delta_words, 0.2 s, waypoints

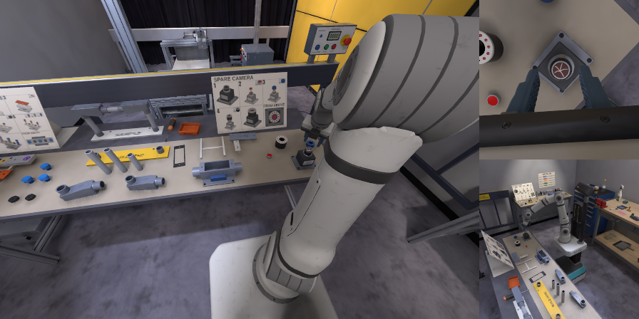R 313 456 517, 18 95 25, 81 1 -59, 46. Base. Head -10 48. Camera 597, 0 74 67, 100 0 0

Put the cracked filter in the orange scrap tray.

R left 4 down 4 near 6 tipaway 1 tipright 1 B500500500
